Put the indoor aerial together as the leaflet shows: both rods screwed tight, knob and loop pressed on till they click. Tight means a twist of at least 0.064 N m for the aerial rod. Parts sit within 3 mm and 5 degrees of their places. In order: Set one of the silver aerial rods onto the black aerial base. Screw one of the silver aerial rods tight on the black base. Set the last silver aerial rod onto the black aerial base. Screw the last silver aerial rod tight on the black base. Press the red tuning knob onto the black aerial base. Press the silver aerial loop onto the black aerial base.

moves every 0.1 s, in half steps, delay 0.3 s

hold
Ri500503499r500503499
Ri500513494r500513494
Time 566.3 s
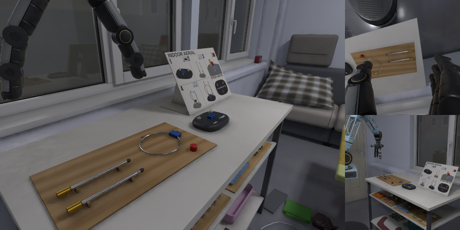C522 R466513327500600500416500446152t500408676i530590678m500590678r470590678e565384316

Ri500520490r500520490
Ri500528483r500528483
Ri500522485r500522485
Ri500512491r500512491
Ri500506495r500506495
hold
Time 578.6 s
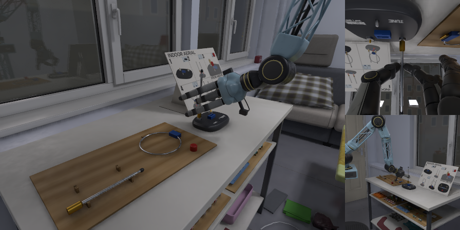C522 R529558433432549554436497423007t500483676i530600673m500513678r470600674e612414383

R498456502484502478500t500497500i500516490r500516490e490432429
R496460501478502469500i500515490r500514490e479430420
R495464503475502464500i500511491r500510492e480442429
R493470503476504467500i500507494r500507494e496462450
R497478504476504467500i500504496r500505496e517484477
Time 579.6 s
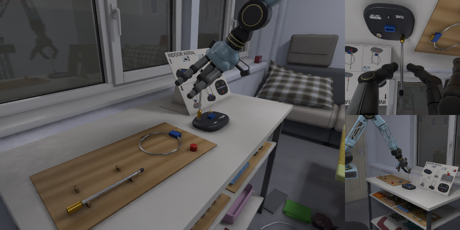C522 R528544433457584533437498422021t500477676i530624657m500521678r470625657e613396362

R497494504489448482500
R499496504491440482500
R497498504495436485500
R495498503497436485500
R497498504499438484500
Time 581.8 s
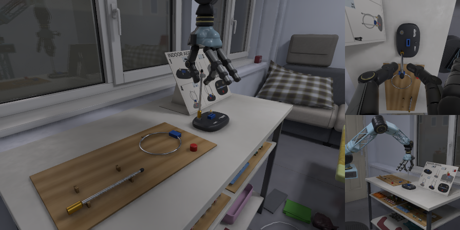C522 R528538434500600500572500430019t500478676i530625657m500520678r470625657e625424390

Rt500505500m500495500
Rt500505500m500495500
Rt500505500m500494500
Rt500502499m500495498
Rt500507496i500497503m500488494r500497502
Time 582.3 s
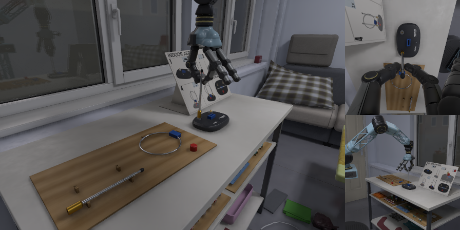C522 R528538435500600500572500430006t500484676i530625657m500514678r470625657e625425390

R500500500t500512494i500493506m500481490r500493506
R500500500500502500500t500513494i500492507m500480490r500493506
R500498500500514500500i500492506r500492506
R500498500500532500500i500492506m500480491r500492506e493490493
R500498500500560500500i500492506r500492506
R500498500502582500500i500492505r500492505
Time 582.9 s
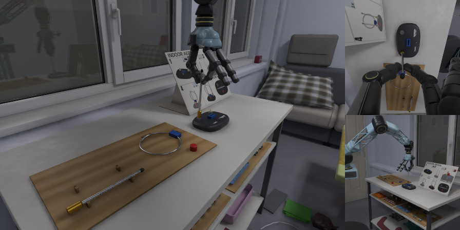C522 R528538434500600500571500430002t500486675i530619662m500511678r470619662e625425390

R500498500502590500500i500493505r500492505e472466476
R500498500500590500500r500493505
R500498500500590500500i500496502r500492504
R500498500500590500500i500501499r500496502
R500498500500590500500i500502499r500500499
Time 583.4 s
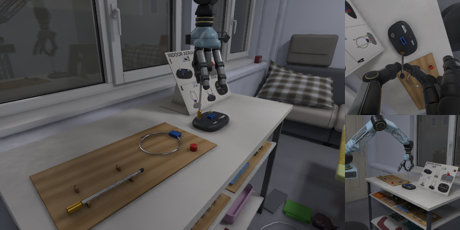C522 R528538434500600500519500402002t500486675i530607670m500511678r470607670e619418385

R500498500500592500500i500498501r500498501e468474475
R500496500502594500500i500497502r500496502
R502498500500594500500i500499501r500495502
R500498500500594500500i500499500
R500498500500594498500i500501499r500497501e466480477
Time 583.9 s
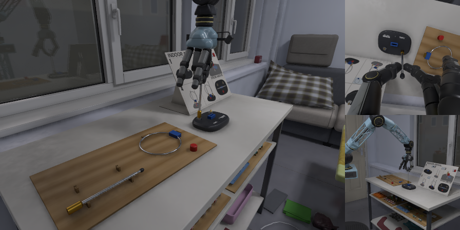C522 R527538434500600500437500422002t500486675i530606671m500511678r470602673e610410379

R500496498500594498500
R500498500500596500500i500497501
R500498500502596500500
R500496498500594500500
R500496498500594500500i500495502
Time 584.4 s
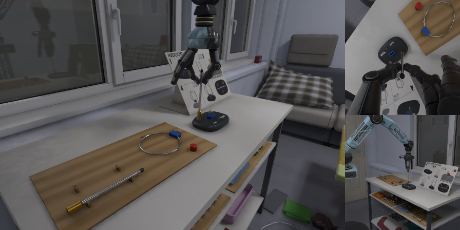C522 R527538435500600500400500501002t500486675i530605672m500511678r470596676e600404372

R500498500500594500500
R500496500500594500500i500495502e471492480
R500496500500594500500
R500496498500594500500
R500498498500594498500
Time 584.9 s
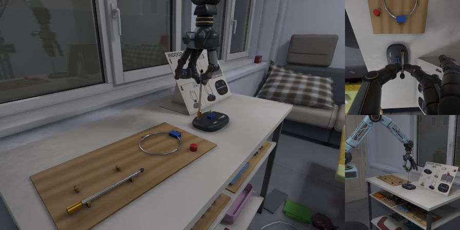C522 R527539435500600500447500585002t500486675i530597675m500511678r470595676e589400365

R500498500500594498500
R500496500502594500500e473494482
R500496498502594500500
R500496498500596500500
R498498500500596500500
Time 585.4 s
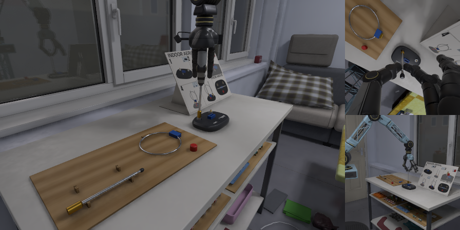C522 R528539435500600500526500597002t500486675i530595676m500511678r470595676e581399360

R500498500500594500500
R500496500500594500500
R498496500500594500500
R500496500500594500500e471500482
R500496500500594498500
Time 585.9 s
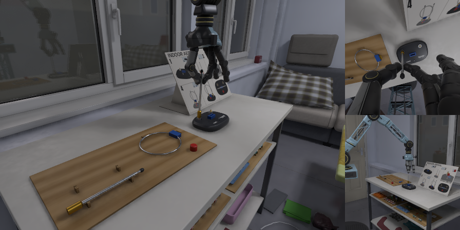C522 R528539435500600500595500530002t500486675i530595676m500511678r470595676e571398354

R500496500500594498500
R498496500502594500500
R500496498502588500500e475502483
R500496498500566500500e475504485
R500496500500540500500e469506484
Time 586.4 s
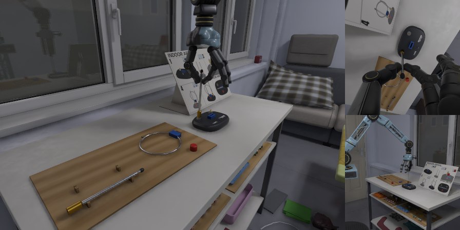C522 R527539435500600500587500451002t500486675i530595676m500511678r470595676e563399350

R500496500500518500500
hold
hold
hold
hold
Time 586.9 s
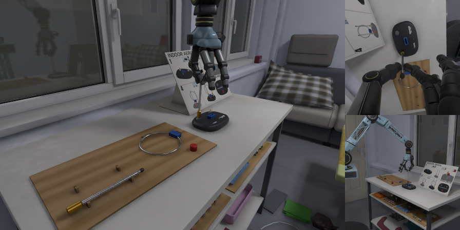C522 R527539435500600500550500414002t500486675i530595676m500511678r470595676e556400347

hold
R500494498
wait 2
R500494500
hold
Rt500511495m500482491
R500494500500488500500t500505498m500492497
R500496500500472500500t500499500m500500501
R500496500500448500500m500501500
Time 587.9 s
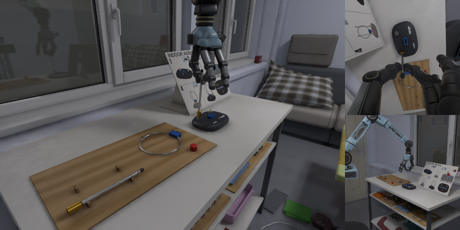C522 R528538435500600500551500414002t500486675i530595676m500511678r470595676e556400346

R502496498500422500500
R502498498500408500500t500499500m500500499
R502500500500406500500t500498499m500502499
R500500500500406500500t500498499
R500500500500406500500t500498499
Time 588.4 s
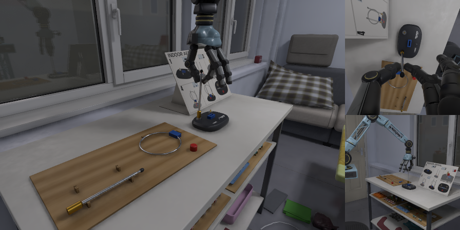C522 R528538434500600500589500455006t500483676i530595676m500513678r470595676e562399349

R500500498500406500500t500499500i500504498m500502500r500504498
R500500500500406500500i500515492r500515492
R502500500500404500500i500520489r500517491
R502500500498404500500i500519488r500516490e540500522
R500500500498406500500i500514489r500515489
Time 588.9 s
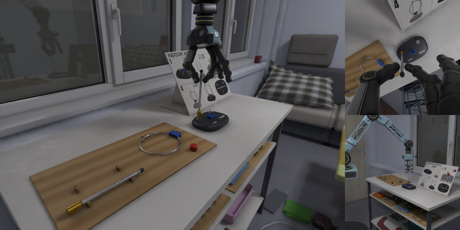C522 R528538434500600500594499534011t500481675i530597675m500515678r470597675e568398352

R500500500498406502500i500510492r500512490
R500500498498406502500r500509493
R502500500500406500500i500504497
R500500500500406500500
R498500500500406500500
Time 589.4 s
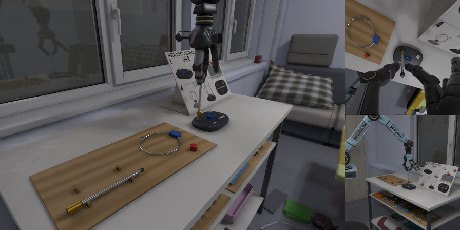C522 R527538434500600500530500595012t500481675i530622659m500516678r470621660e578398358

R500500500500406500500
R502500500498406500500e540508524
R500500500498406500500
R502500500498406500500
R500500500500406500500
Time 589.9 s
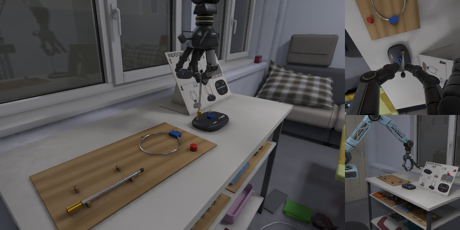C522 R528538434500600501444500583012t500481675i530624657m500516678r470625657e586399362

R500500500500406502500
R500500500498406500500
R500500500498406500500
R500500500500406500500e540520526
R502500500500406500500
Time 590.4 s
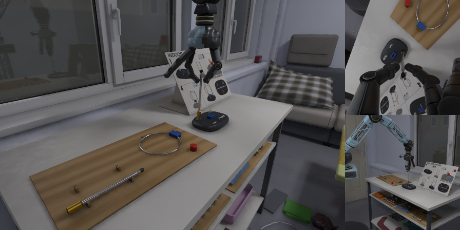C522 R528538434500600500400500497012t500481675i530624657m500516678r470624657e597403370

R500500500500406500500
R498500500500406500500
R500502500498406500500
R502502500498406500500
R500502500500408500500e539530528
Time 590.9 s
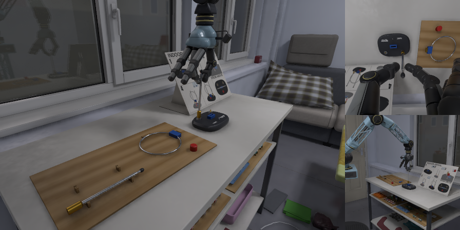C522 R527538434500600501441500419012t500481675i530624657m500516678r470624657e608408376

R498500498500410500500
R500500500500410500500
R500500500500410500500
R500500500500414500500
R500500500500432500500
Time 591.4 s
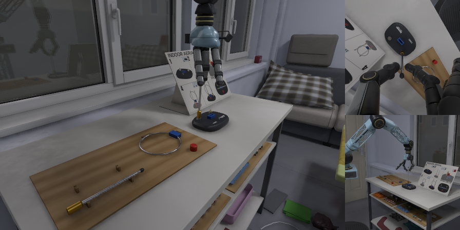C522 R528538434500600500516500401012t500481675i530624657m500516678r470624657e616414382

R500502500498456500500e519522516
R498500500500478500500
hold
hold
hold
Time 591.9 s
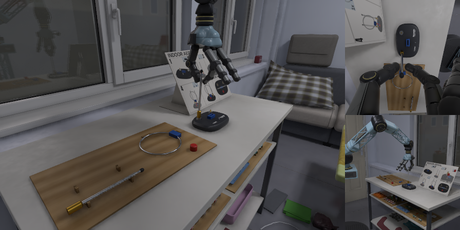C522 R528538435500600500571500430012t500481675i530624657m500516678r470624657e622421388

hold
hold
hold
R500502500
hold
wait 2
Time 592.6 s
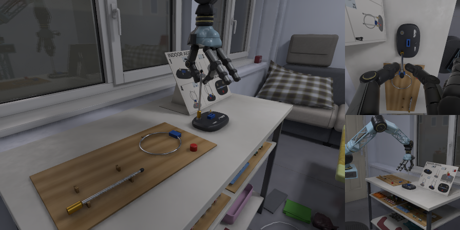C522 R528538435500600501572500430012t500481675i530624657m500516678r470624657e623422388

R498500500t500502500m500497500
R498500502t500504500m500495500
hold
Rt500504500m500495500
Rt500504501m500501500
R500500500500502500500t500503499i500499501m500493497r500499501
R500500500500516500500t500507496i500493506m500485493r500496504
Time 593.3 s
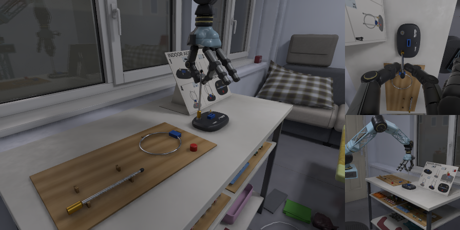C522 R527538435500600500572500430006t500484675i530624657m500513678r470624657e622422388

R500502500500534500500t500511494m500478490r500492507
R500500500500558500500i500492506r500491507
R500498500500580500500t500512495i500492506r500492506
R500498500500590500500t500511495i500492506r500492506e472472478
R500498500500592500500i500492505r500492505
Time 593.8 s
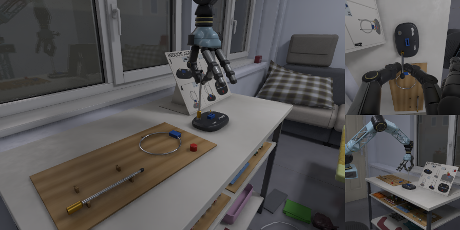C522 R527538435500600500552500414002t500486675i530618663m500511678r470618663e620419386

R500498500500590500500i500492505r500492505
R500498500502590500500i500492505
R500498500502592500500i500492505r500493504
R500498500500592500500i500492504
R500498502500592500500
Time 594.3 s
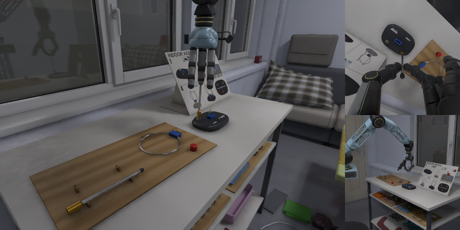C522 R527538435500600500468500405002t500486675i530606671m500511678r470606671e611411379

R500498500500594500500r500496502e470480478
R500498500502594500500i500496501
R502498500500594500500
R502498500500594500500i500498501r500498501
R502498500500596500500
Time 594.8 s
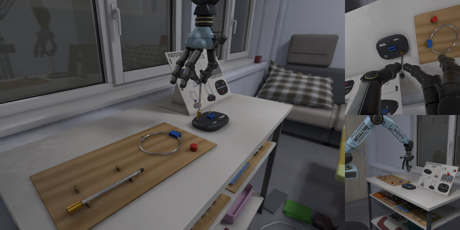C522 R527538435500600500409500458002t500486675i530597675m500511678r470599675e603406374

R502498500500596498500
R500498500500594498500e467490479
R500498500500594500500
R502498500502594500500
R500498500500594500500
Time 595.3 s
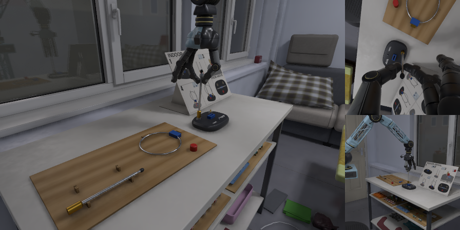C522 R527538435500600500411500546002t500486675i530595676m500511678r470597676e593402368

R500498498500594500500
R502498500500594500500
R500498498500594500500
R500498500500594500500
R502498500500594498500e473496482
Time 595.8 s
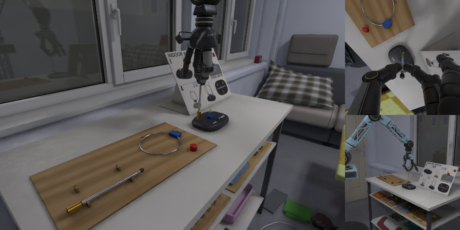C522 R527539435500600500490500599002t500486675i530595676m500511678r470597676e582399361

R500498498500596498500
R500498500500596500500
R500498500502594500500
R500498498500594500500
R500496498500594500500
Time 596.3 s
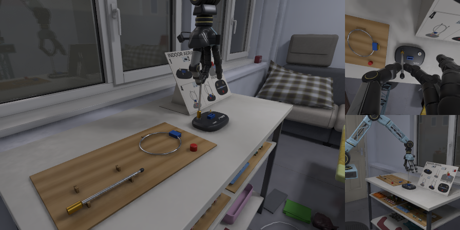C522 R527539435500600500573500569002t500486675i530595676m500511678r470597676e573398356

R500498500500594500500
R500498500500594498500
R500496500500594498500e471502482
R500498500502594500500
R500498500502594500500
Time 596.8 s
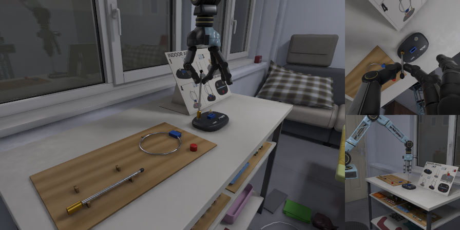C522 R527539435500600500600500494002t500486675i530595676m500511678r470597676e566399352

R498496500500588500500
R500498500500566500500
R500498500500540500500
R500496500500518500500e485502491
hold
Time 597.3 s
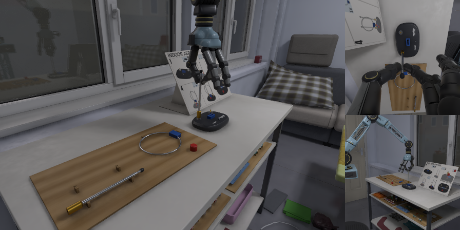C522 R527539435500600500561500421002t500486675i530595676m500511678r470597676e557400347

hold
hold
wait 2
R500494500
hold
hold
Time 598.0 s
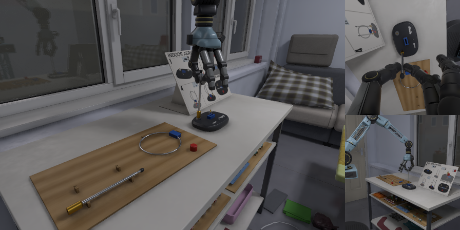C522 R527539435500600500551500414002t500486675i530595676m500511678r470597676e554401346

R500494498500484500500m500483492r500499500
R500494498500464500500t500505498m500492497
R500496500500438500500t500499500m500499500r500501500
R502496500500418500500m500501500r500501500
R502496500500408500500t500499500
R500498500500406500500m500500499
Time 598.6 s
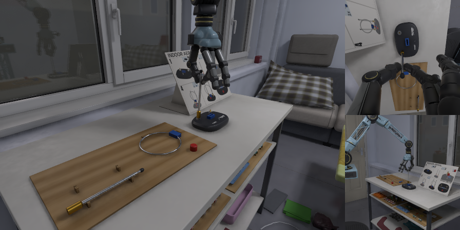C522 R527539435500600500566500425003t500485675i530595676m500512678r470596676e556400346

R500500500500404500500t500498499m500501499
R500500498500404500500m500502499
R500500498500406500500
R500500500498406500500m500501500e538498522
R500500500498406500500t500500501i500511494m500502501r500510494
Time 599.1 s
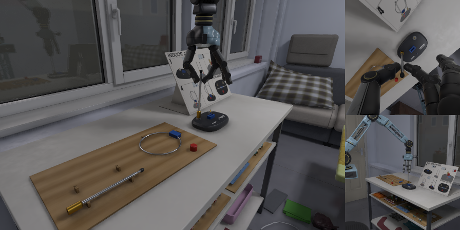C522 R527538435500600501599500513008t500482675i530595676m500514677r470598676e565398351

R502500500498406502500i500519489r500515491
R500500500500406502500t500500501i500520488r500516490
R500500500500406500500i500518488r500515489
R502500500500406500500i500511492r500513490
R500500500498406500500i500508494
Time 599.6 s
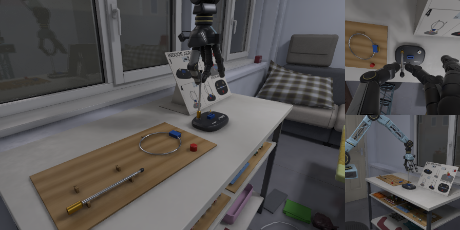C522 R527538435500600500551500586011t500482675i530611667m500516678r470611668e575398356

R502500500498406500500i500504496r500505495
R500500500500406500500i500503498r500502498
R500500500500406500500e538506522
R500500500498406500500
R502502500498406500500
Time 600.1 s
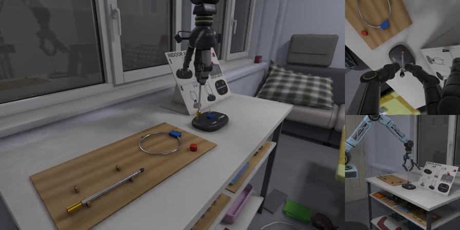C522 R527538435500600500472500596011t500482676i530623658m500516678r470623658e581399360

R500500500500406500500
R500500500500406500500
R502500500498406500500
R500500500498406500500
R500500500500406500500
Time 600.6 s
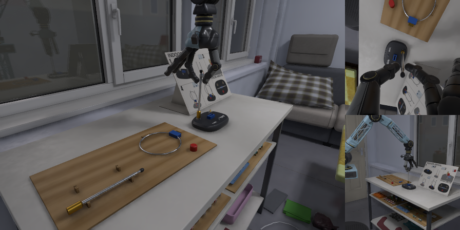C522 R527538435500600501407500537011t500482676i530625657m500516678r470624657e591401366

R500500500500406500500e542518527
R500500500500406500500
R502502502498406500500
R500500500498406500500
R500502500500406500500
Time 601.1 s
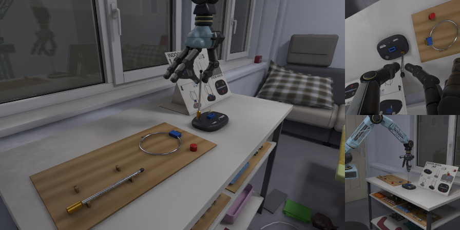C522 R527538435500600500414500449011t500482676i530625657m500516678r470624657e600404372

R500500500500406500500
R498500500500408500500
R500500500498410500500e539532528
R500502500498410500500
R500502500500410500500
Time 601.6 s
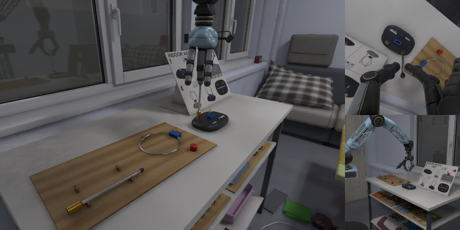C522 R527538435500600500496500400011t500482676i530625657m500516678r470624657e612412380

R498500500500418500500
R500500500500438500500
R500500500500462500500
hold
R500500500500498500500
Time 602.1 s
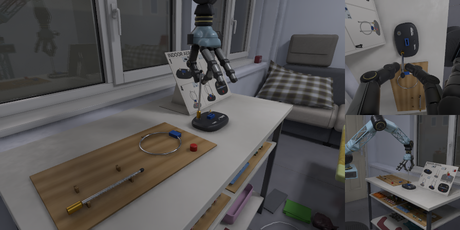C522 R527538435500600500563500423011t500482676i530625657m500516678r470624657e619419386

hold
R500500500
hold
hold
R500502500
hold
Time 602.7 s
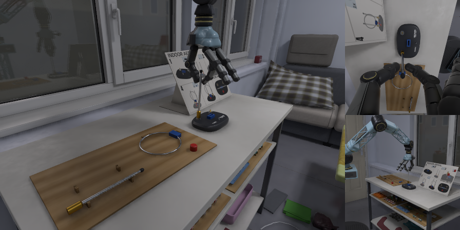C522 R527538435500600500572500430011t500482676i530625657m500516678r470624657e621420387

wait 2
Rt500502500m500497500
R500500498t500504500m500495500
Rt500504500m500495500
Rt500504500m500495500
Rt500502499m500496498
R500500500500502500500t500507497i500495504m500488494r500495504
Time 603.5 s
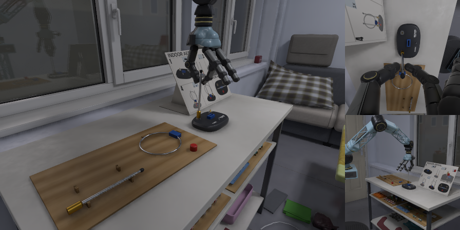C522 R527538435500600500572500430006t500484676i530625657m500513678r470624657e621420387

R500500500500516500500t500511495i500493506m500481491r500493506
R500500500500534502500t500512494i500493506m500480490r500492506
R500498500500558500500t500512495i500492506m500480491r500492506e486482487
R500498500500580500500t500512495i500492506r500492506
R498498500500590500500i500492506r500492505
